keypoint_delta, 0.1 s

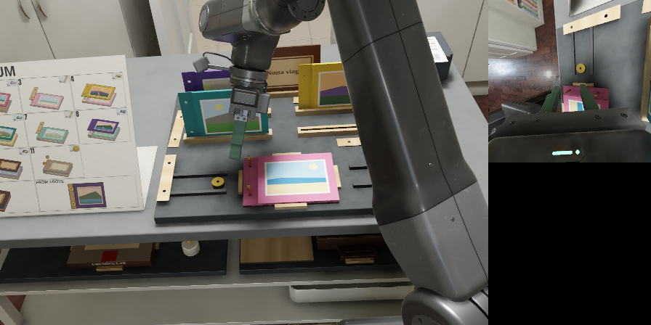R -64 596 664, -24 86 -45, -2 46 89, 40. Base. Camera 1586, -6 69 72, 100 8 0

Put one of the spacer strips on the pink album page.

R455493489544523518516508520 B500500500
